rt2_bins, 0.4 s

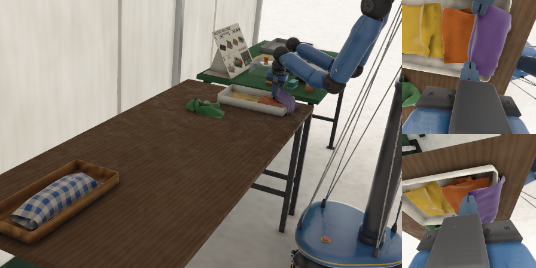R 478 -168 898, 10 13 -99, -100 2 -10, 2. L 481 -45 898, 8 -28 -96, -99 4 -9, 2. Base. Camera -20 2225 1632, 33 -86 -40, -92 -39 7

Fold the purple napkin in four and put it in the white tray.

0 151 128 122 129 144 128 254 150 128 122 128 145 128 254 128 128 128
